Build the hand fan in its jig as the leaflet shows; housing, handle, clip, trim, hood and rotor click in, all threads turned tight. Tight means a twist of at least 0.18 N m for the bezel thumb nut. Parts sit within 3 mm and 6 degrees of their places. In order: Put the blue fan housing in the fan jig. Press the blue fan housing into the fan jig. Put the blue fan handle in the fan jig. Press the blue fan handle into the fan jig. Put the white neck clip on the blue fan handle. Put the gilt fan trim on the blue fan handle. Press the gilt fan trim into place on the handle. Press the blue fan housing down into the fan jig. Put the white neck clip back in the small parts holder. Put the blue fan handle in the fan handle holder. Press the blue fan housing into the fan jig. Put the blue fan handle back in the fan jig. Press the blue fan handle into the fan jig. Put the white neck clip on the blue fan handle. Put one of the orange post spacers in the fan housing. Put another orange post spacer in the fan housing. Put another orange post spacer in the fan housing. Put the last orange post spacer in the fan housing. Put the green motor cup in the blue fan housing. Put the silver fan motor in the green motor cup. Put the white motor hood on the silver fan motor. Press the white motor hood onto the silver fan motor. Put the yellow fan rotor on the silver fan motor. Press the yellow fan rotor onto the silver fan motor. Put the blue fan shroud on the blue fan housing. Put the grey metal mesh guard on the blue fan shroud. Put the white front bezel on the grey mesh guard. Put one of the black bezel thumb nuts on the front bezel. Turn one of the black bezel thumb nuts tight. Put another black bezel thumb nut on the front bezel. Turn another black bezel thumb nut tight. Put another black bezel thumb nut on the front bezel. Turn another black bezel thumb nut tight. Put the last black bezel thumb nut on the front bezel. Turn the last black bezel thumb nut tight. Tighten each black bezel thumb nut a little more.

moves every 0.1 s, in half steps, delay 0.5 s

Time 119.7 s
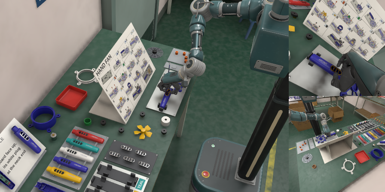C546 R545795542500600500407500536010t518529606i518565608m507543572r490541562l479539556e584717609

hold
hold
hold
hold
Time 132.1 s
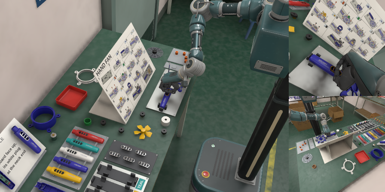C546 R545795542500600500407500536000t517539605i520551606m506544566r490542558l479541553e584717609

R501500498t500499501i500497500
R501492498t500503500
Ri500499500
R501500498l501500500
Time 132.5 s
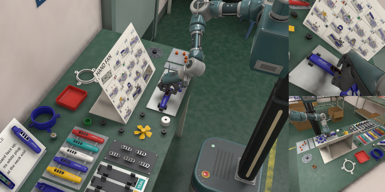C546 R545796542500600500407500536009t517531605i517566608m506544571r490541564l478539559e584717609

R501504498
hold
hold
Rt500502500i500497500
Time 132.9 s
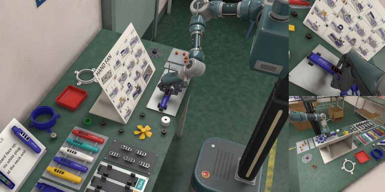C546 R545796542500600500407500536013t517527607i517565608m506543574r490540566l478539560e584717609

Rt500504500i501495500
Ri501495500
Rt500499499i500499499
Rt500502498i500497498m500500499r500500499l500500499
Rt501503498i501496498m500500497r500500497l500500497
